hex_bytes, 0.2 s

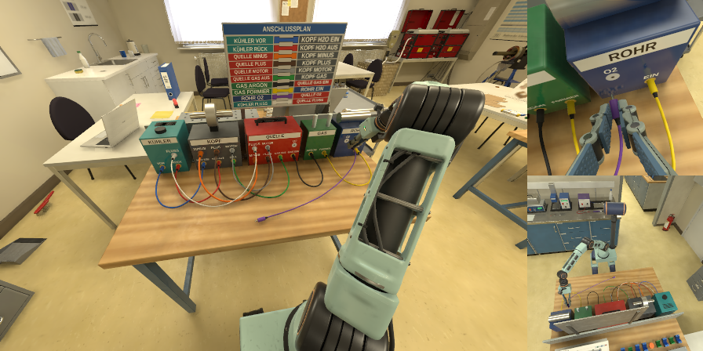R 415 428 706, -8 82 56, 99 0 15, 13. Base. Head -9 41. Camera 547, 0 66 75, 100 0 0

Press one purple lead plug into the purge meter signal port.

8097F9809800800800FFF800800800800800
